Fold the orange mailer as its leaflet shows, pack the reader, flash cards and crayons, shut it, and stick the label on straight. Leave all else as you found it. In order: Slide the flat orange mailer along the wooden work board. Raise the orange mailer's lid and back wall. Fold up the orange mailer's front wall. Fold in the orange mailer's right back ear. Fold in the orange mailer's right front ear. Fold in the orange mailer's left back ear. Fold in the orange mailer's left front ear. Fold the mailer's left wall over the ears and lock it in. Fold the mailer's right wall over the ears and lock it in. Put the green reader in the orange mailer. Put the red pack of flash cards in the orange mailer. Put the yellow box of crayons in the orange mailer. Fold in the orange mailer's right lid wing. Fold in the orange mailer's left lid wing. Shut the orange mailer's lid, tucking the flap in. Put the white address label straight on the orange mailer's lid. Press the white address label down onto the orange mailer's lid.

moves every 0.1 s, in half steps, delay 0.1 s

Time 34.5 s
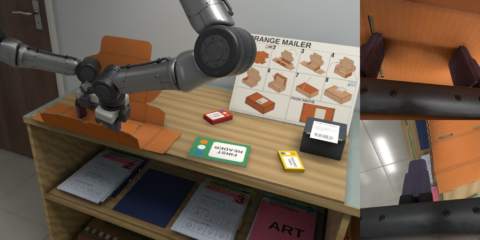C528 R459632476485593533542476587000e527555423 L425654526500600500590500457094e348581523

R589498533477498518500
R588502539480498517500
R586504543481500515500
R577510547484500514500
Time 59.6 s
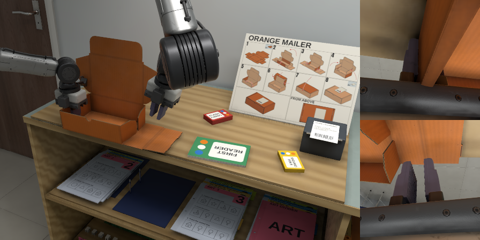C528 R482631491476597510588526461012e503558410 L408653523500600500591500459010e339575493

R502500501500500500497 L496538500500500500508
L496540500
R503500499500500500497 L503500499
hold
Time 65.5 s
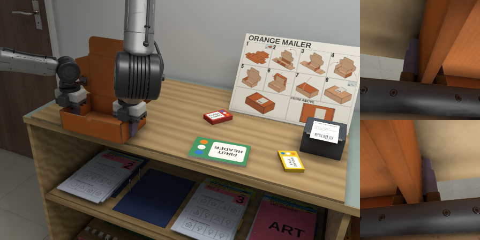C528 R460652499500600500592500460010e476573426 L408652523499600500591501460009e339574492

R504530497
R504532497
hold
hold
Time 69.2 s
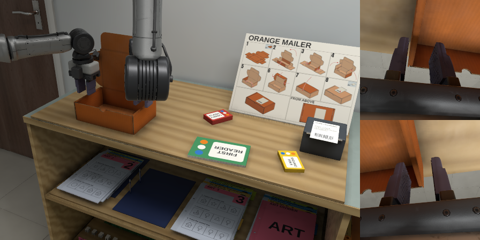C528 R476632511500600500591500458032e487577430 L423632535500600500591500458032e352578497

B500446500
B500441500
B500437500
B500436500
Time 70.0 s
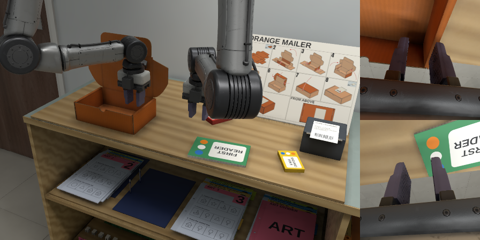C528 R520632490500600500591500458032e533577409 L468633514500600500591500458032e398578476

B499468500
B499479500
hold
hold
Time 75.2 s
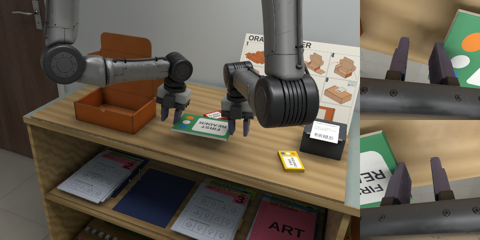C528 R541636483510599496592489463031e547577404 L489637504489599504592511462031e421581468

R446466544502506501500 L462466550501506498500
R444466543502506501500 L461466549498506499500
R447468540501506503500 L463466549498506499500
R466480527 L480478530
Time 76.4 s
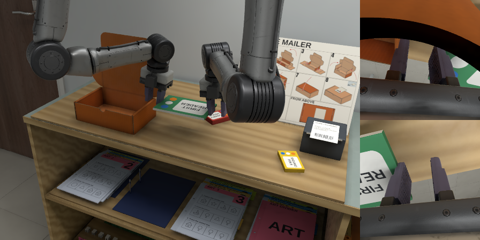C528 R525629495510599496590489458031e534580415 L474630518489599504590512458031e408580477

B500546500
B500554500
B500560500
B500563500
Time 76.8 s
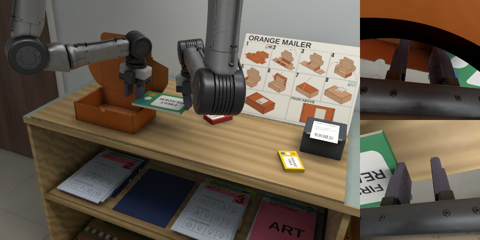C528 R506629503510599496590489458031e513580425 L455630527489599504590512458031e388580487

B500563500
B500561500
B500556500
B500549500
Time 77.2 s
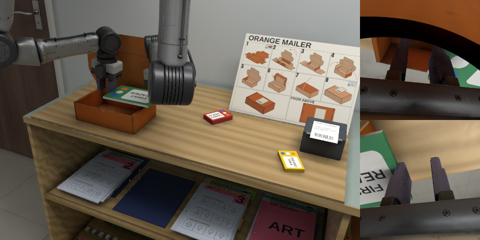C528 R481629515510599496590489458031e488580436 L430630538489599504590512458031e363580498

B500540500
B500529500
B500517500
hold
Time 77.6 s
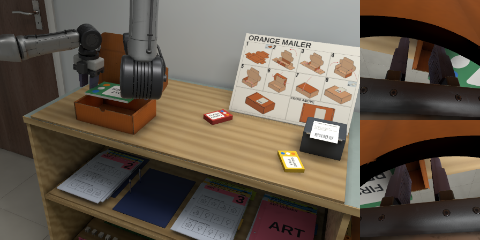C528 R468629521510599496590489458031e476580442 L417630544489599504590512458031e350580504

hold
hold
hold
hold
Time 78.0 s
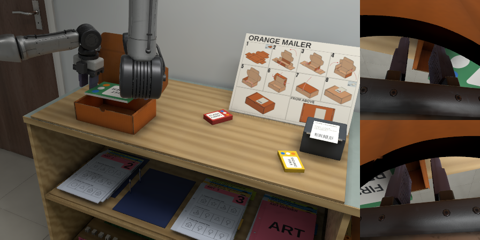C528 R469629521510599496590489458031e476580442 L418630544489599504590512458031e351580504

hold
hold
R499524502 L511524497
R502550501 L513550496
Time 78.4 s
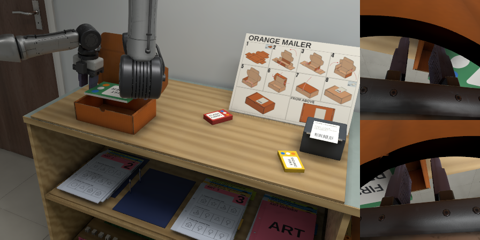C528 R469633521510599496590489458031e476580442 L418634544489599504590512458031e351581504

R502562501 L513560496
R497564501 L509560496
R495562502 L506560497
R495556502 L506556497
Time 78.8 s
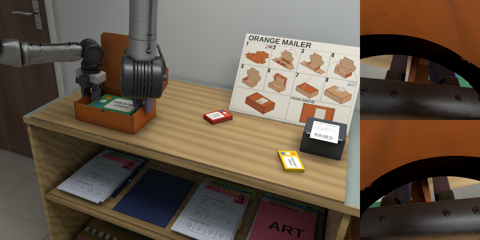C528 R470645520510599495590489458031e477581444 L419646544489599504590512458031e354581505

R495544502 L506542497
R496532500 L505528498
R501516498 L497514501
R509504496 L492504503
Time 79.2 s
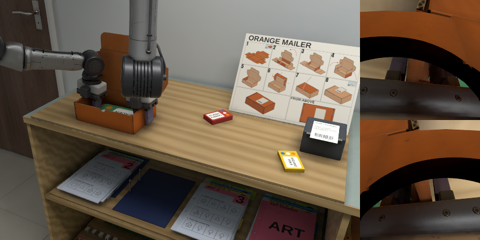C528 R470652520510599496590489458031e477581445 L419652544490599504590511458031e355582505

R509500496500500500500 L491504504
hold
R500502500 L493504501500500500500
hold
R500494500 L493498501
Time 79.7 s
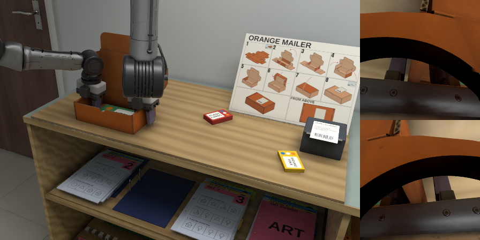C528 R471652520510599496590489458032e477581445 L419652544490599505590511458032e354581505

R500456500 L493462501
R500414500500500500540 L496420500
R509404496499502502540 L496404500
R522414489501506503540 L485412503499500497500e470492498
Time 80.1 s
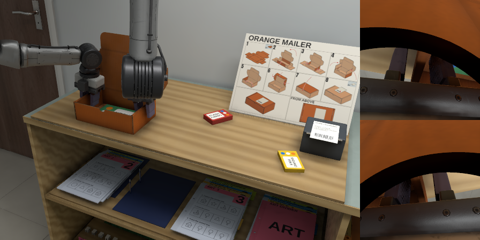C528 R471640520510599496590489458032e477580441 L418641545490599505590511458032e351580504

R547442475503512504540 L456432506497500494500e445484501
R572470461503520506540 L426454511496500491500
R588486456503524506535e542478450 L410468512494500490500
R591492459505524507500 L414476514494500490500
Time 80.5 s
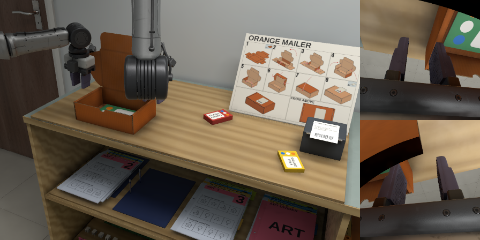C528 R484629513505600497585494448053e484576432 L406628546496600502591505458032e336575504

R591496477503524506500 L448486509497500494500
R590498497503526504500 L481494501
R589500519504526502500
R587504536502526501500
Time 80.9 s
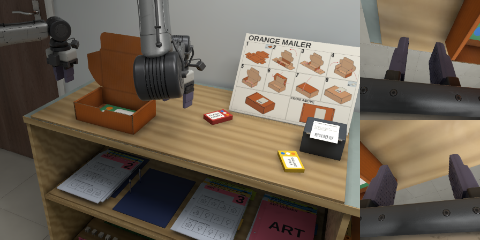C528 R503628510501600499574499432075e490575431 L397625548500600500591500458032e329572503

R582508554500526500500
R581508565500528500500
R581508569500528500500
R575510564500524500500
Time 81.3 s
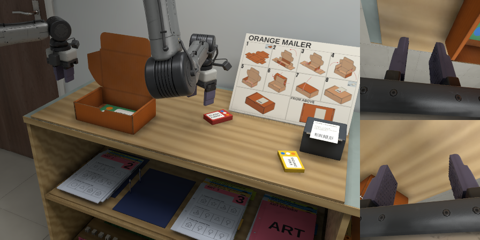C528 R524630524500600500556500417075e496580447 L397625548500600500591500458032e329572503

R545506539500514500500
R514500512
hold
hold
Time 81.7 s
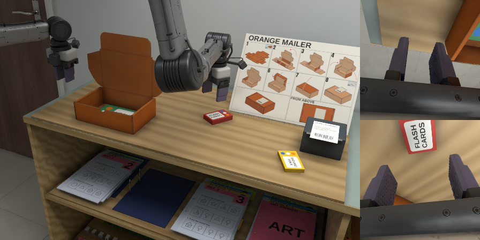C528 R530631529499600500551500414075e499581454 L397625548500600500591500458032e329572503

hold
hold
L500500500
R501500498
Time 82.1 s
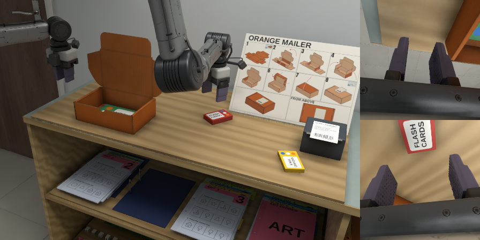C528 R530631529500600500551500414075e499581453 L397625548500600500591500458032e329572503

hold
hold
hold
R512530506500502500500
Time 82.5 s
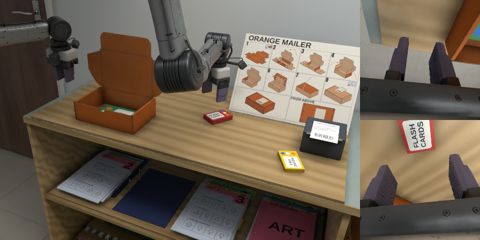C528 R530631529500600500551500414075e499581453 L397625548500600500591500458032e329572503

R523560512
R524568515
R521562511
R514554507
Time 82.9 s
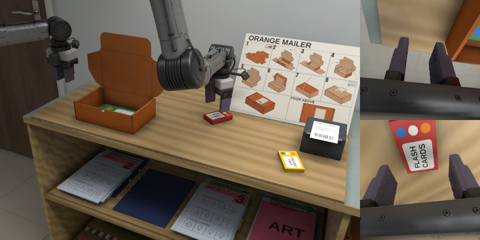C528 R535644531500600500550500413075e501581459 L397625548500600500591500458032e329572503

R509546505
R504538502
R500532500
R498520499
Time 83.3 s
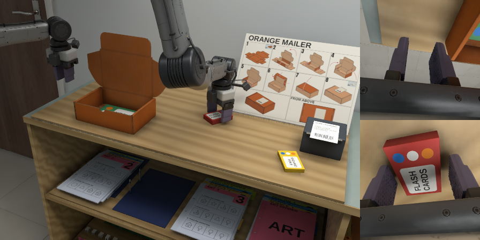C528 R536654532500600500550500413075e501581463 L397625548500600500591500458032e329572503

hold
hold
R500498500500502500497
hold
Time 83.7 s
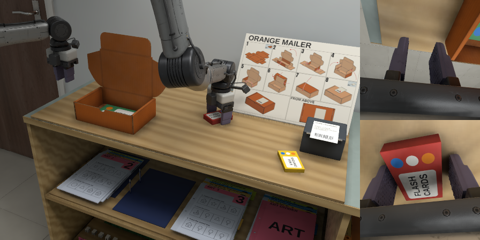C528 R536654532500600500550500413075e501581463 L397625548500600500591500458032e329572503

R500500500
R500500500500500500497
hold
R500500500500500500497
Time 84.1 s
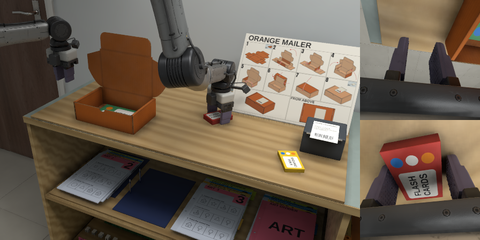C528 R536654532500600500549500413069e501581463 L397625548500600500591500458032e329572503

hold
R500500500500500500497
hold
R500500500500500500497
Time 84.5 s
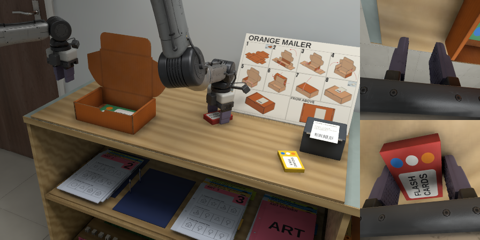C528 R536654532500600500549500413060e501581463 L397625548500600500591500458032e329572503

hold
R500500500500500500497
hold
R500500500500500500497
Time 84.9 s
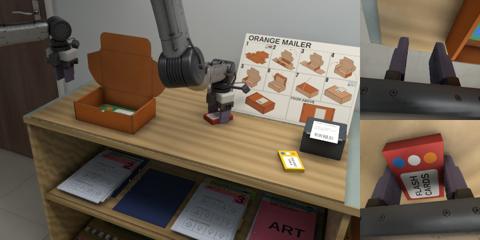C528 R536654532500600500549500413058e501581463 L397625548500600500591500458032e329572503

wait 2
R500496500
R500472500
R503452499
R503464499
R500486500
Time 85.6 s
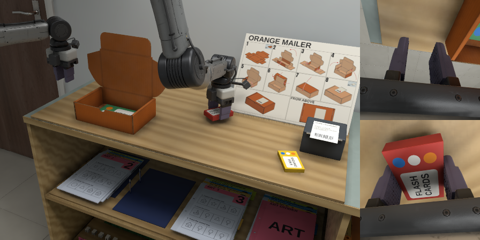C528 R536647532500600500549500413058e501581460 L397625548500600500591500458032e329572503

hold
hold
R482462486500494500500
R461426471500488500500
